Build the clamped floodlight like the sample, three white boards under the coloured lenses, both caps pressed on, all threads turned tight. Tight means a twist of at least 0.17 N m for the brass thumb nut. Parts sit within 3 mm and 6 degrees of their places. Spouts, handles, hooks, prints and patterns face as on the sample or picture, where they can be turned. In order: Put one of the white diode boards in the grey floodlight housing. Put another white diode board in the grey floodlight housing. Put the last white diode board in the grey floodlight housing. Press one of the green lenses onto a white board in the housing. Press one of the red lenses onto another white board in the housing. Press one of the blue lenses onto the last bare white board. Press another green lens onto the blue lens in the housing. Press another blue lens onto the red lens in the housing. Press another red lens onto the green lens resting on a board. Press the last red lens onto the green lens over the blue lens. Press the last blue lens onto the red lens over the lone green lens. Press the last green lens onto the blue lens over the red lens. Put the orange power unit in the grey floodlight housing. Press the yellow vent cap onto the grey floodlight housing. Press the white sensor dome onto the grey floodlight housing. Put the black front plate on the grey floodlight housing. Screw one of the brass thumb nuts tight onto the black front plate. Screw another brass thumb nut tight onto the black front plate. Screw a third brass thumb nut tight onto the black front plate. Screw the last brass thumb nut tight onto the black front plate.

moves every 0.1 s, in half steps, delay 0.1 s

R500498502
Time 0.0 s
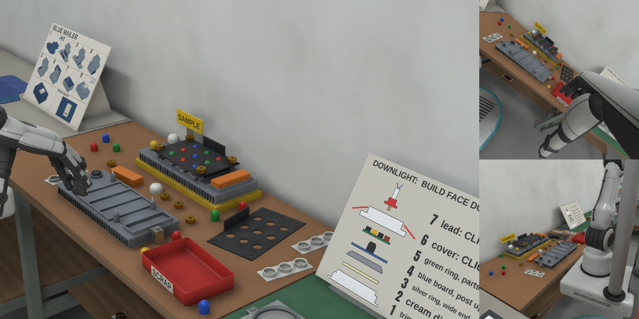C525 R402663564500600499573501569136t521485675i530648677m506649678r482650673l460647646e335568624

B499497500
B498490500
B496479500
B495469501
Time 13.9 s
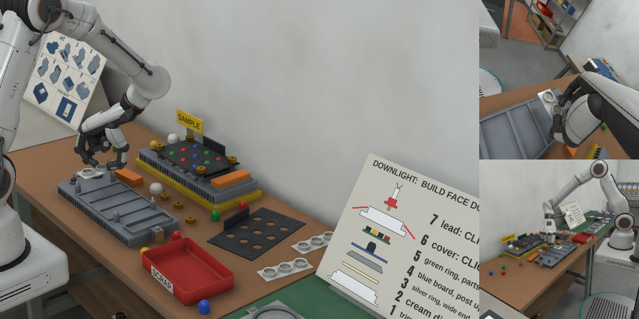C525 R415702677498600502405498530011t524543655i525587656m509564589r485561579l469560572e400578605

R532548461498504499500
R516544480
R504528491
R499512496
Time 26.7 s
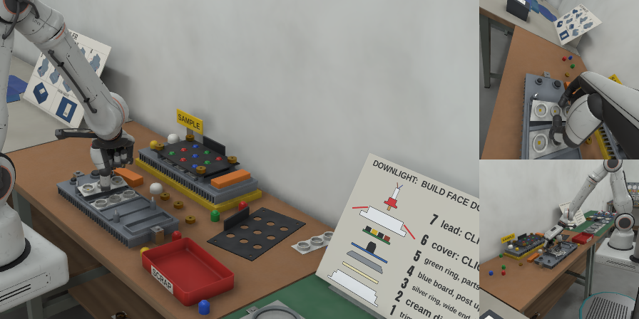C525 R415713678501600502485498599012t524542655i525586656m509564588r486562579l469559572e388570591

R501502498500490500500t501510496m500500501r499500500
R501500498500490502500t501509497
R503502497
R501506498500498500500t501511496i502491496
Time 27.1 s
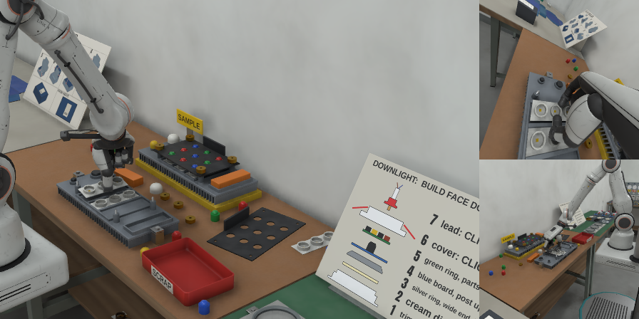C525 R415714678500600502477498597012t524542655i525586656m509564589r485561579l469559572e390570592

R500508500t501510496
R500508498t501509497i502492497
R500508498i501492497
R500508498
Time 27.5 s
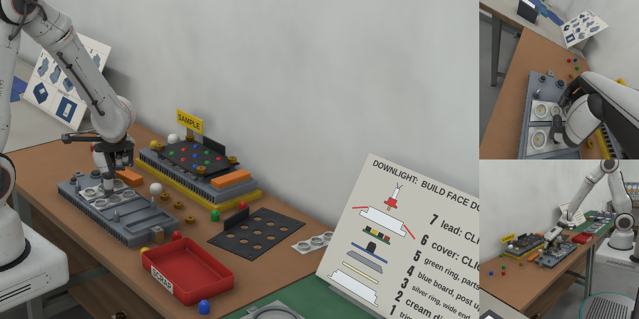C525 R415716678500600502477498597012t524542655i526586657m509564589r485561579l469559572e391571594

R500508498
R500508498
R500506498t501510496i502491495
R500498498t501511496i502489495
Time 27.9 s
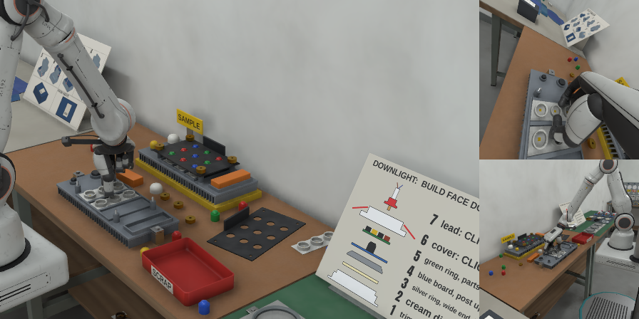C525 R415717678500600502477498597011t524542655i525586657m509564589r485561579l469559572e392572595

Rt501513496i502488494
Rt501513495
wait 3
Rt501512495
Rt500506498i501494498
R500498498t500499500i500500501l500500501
Ri500501500l500500501
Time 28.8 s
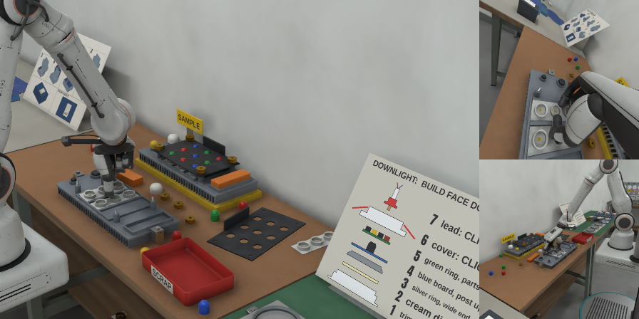C525 R415717678500600502477498597011t524542655i525586657m509564589r485561579l469559572e392572595

R500496498t500498500i500502500l501500500
R500488498t500497500i500503499l501500500
R504476499t500499500m500499503r500499502l501499502
R515456503500508500500t500495499i499507499m500499508r501496505l501498505
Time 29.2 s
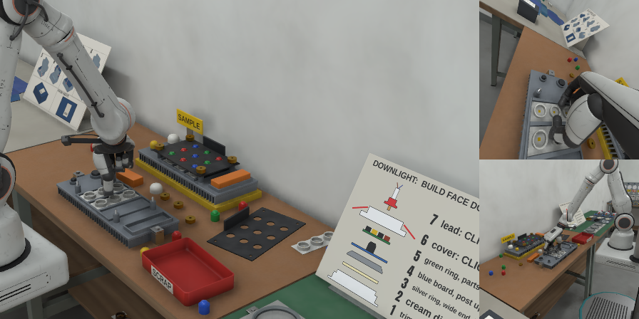C525 R415716678500600502477498597014t524540655i525588657m509564589r485561579l468559572e392571594

R534440504500520500500i499507500m500499508r501497509l501496507
R562442508500528500500t500498500m500500509r500500507l501499504
R589454511500532500500m500500508r500499504l500500502
R604468512500534500500m500499507r500500503l501500502
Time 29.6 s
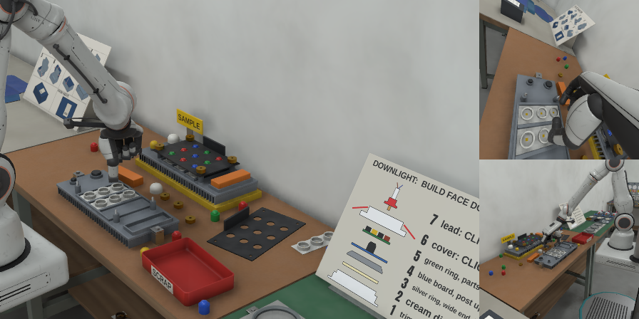C525 R423705679500600502490498599021t524536654i524596657m509563598r486558587l469556579e388569588

R607480509500536500500r500500503l500500502
R606490503500538498500r500500503l501500502
R600494498500538498500r500500503l500500502
R596496495500538498500m500500501l501500502
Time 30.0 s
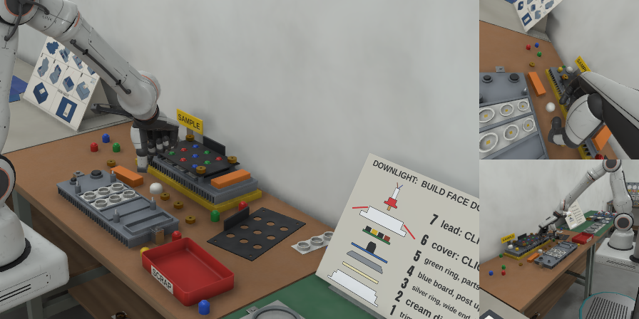C525 R446700681500600502517498598020t524537655i524596657m509562605r486558591l469557581e392570589

R593496492499538496500r500499502l500500502
R590498488499538496500l501500502
R585498485501538496500
R576500483501536496500l501499501
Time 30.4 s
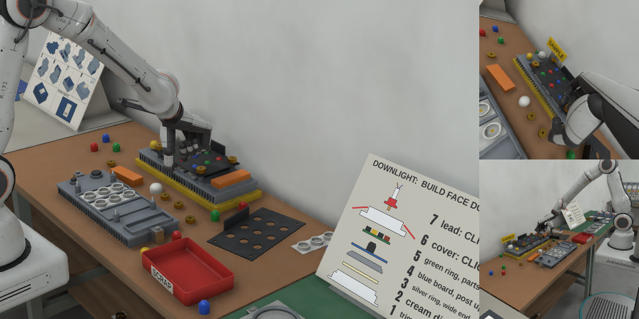C525 R467700680500600501545499589020t524537655i524596657m509562605r486557594l469556583e398572592

R572500482499534496500
R566500482500530498500l500499501
R555500480500526498500
R553500479499526496500
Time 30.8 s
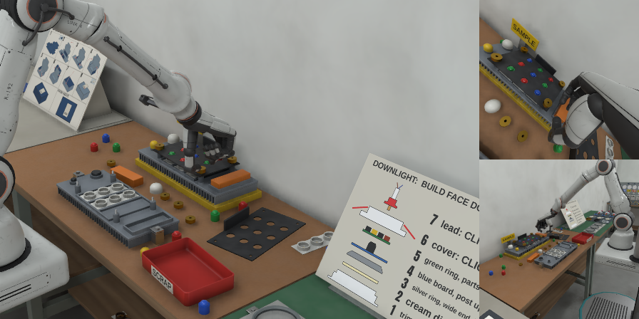C525 R483699677501600502566498575020t524537655i524596657m509562605r486557594l470555584e402574594

R551500479499526496500
R550500477498526499500
R554500475498526499500
R560500469500530498500
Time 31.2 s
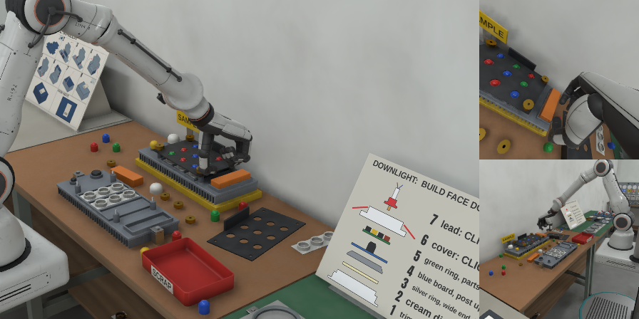C525 R494700673501600501579498561020t524537655i524596657m509562605r486557594l470555585e406576595

R569500463500534498500
R574500455498538499500
R575498453498538499500
R572498449500538498500
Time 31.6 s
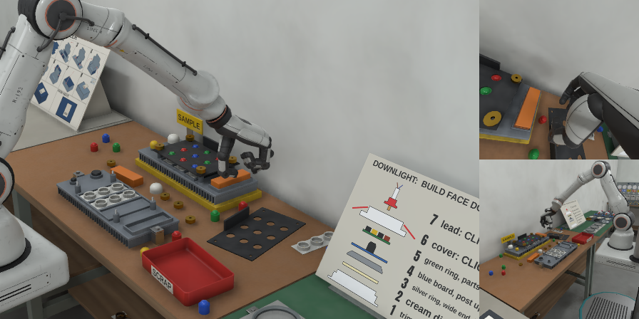C525 R509700665501600501592498539020t524537655i524596657m509562606r486557594l470555585e411579596

R573498445497538497500
R574500441497538497500
R573504437498538499500
R574510431498538499500
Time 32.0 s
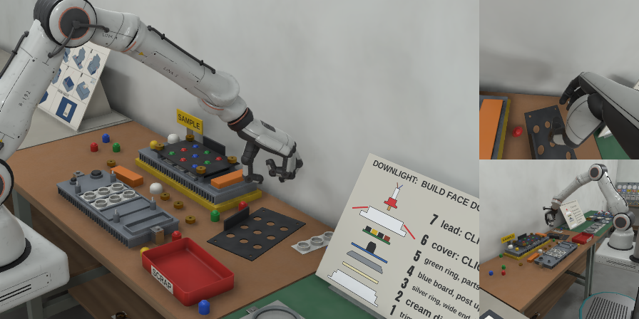C525 R525699654502600501599498511020t524537655i524596657m509562606r486557594l470555585e418583597

R574514424498538499500
R572524423498538499500
R567536422498536499500
R552550434498532499500
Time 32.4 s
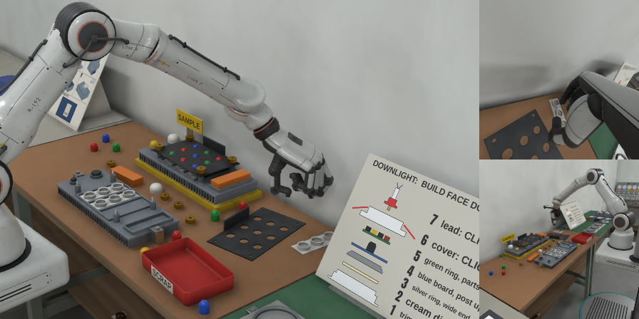C525 R542702638502600500598498482020t524537655i524596657m509562606r486557594l470555585e427590597

R537558450498526499500
R518552471498518499500
R505538488497510497500
R497520497
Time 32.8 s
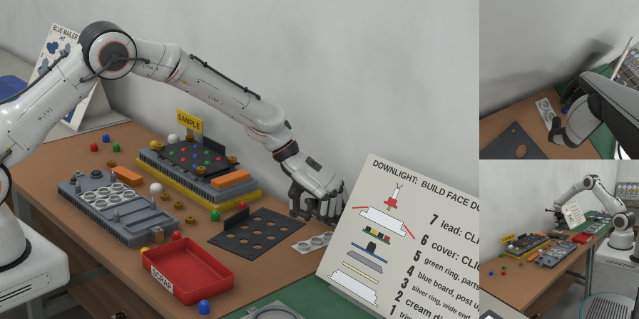C525 R551713628501600500593499463020t524537655i524596657m509562606r486557594l470555585e436599598

R496508501
R496500501500500500500
hold
R498498499
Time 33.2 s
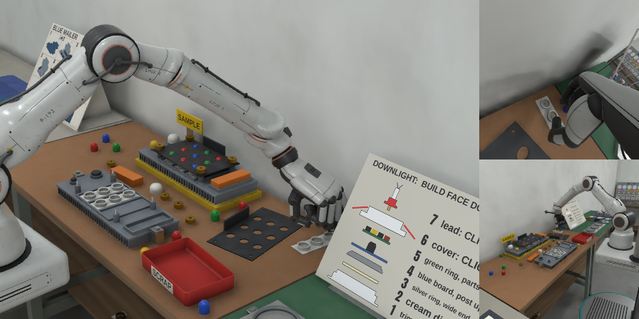C525 R551716627502600499592497461020t524537655i524596657m509562606r486557594l470555585e437600599

hold
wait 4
R498510499
R497522497
R497530497
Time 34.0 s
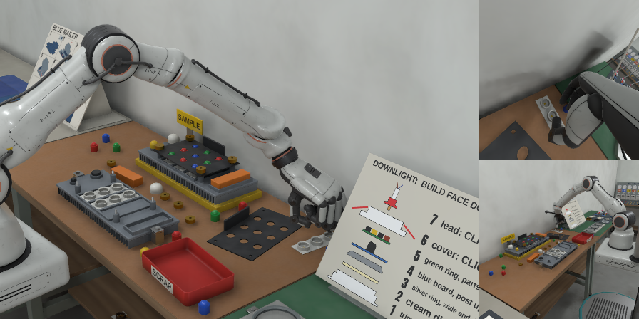C525 R551717627502600499592497462020t524537655i524596657m509562606r486557594l470555585e437600599

R498530499
R498526499
R498520499t500503500i500497500
R500510498t501505500i501494500
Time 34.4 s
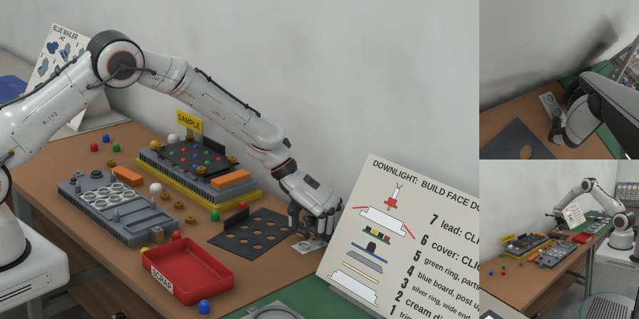C525 R551724627502600499592498462020t524537655i524596657m509562606r486557594l470555585e439603600

R500504498
R498502499t500498500i501495500
Ri501495500
Rt500501499i500497499m500500499l500500499
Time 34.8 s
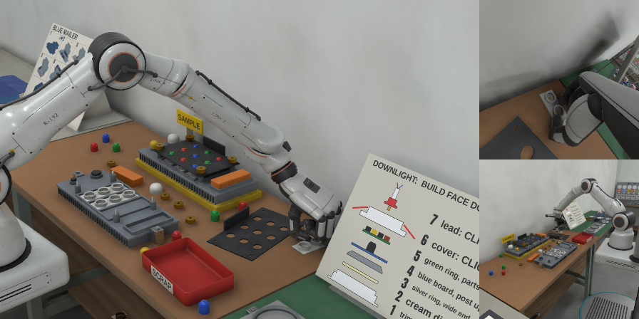C525 R551726627502600499592497462014t524540655i525591657m509562606r486557594l470555585e440604600

Rt501509497i501493497m500500496r500501496l501501497
Rt502516494i502489494m500499495r500500496l501501496
Rt501516494i502487494m500500495r500500496l501501496
Rt501517495i502485494m500500495r500500496l501501496
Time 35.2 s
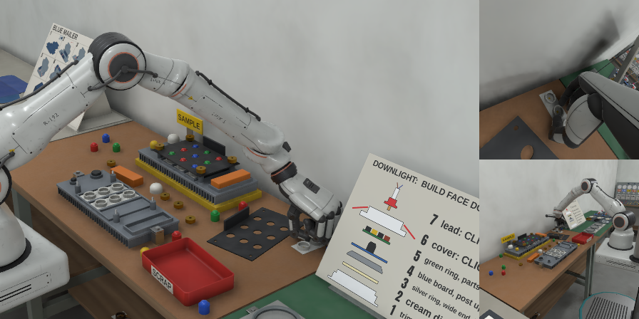C525 R551726627502600499592497462012t524541654i525588656m509562602r486557591l470556582e440604600

Rt502516495m500500495r500500496
Rm500500496r500501496l501501497
Ri503485493m500500496r499501496l500501497
Rt502516494m500500496r499501496l500501497
